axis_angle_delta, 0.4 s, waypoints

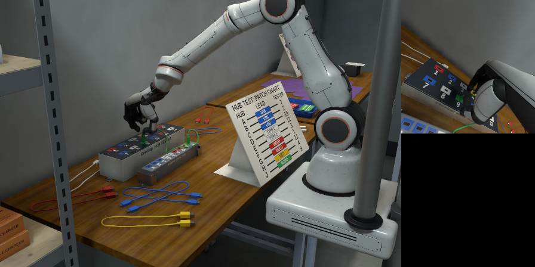R 742 15 1000, 5 -15 -99, 100 -5 6, 5, tips 25 48 154, 25 85 156, 9 62 105, -14 57 93, -30 56 84. Base. Camera -219 1150 1560, 50 -79 -36, -84 -54 1

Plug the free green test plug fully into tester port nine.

position: -0.1 -0.5 -1.2; rotation: 0.04 -0.86 -0.51 0.2; gripper: 0.4; thumb: 0.0 0.0 0.0; index: 0.0 0.1 0.0; middle: 0.0 0.0 0.0; ring: 0.0 0.0 0.0; little: 0.0 0.0 -0.1
base: 0.0 0.0 0.0
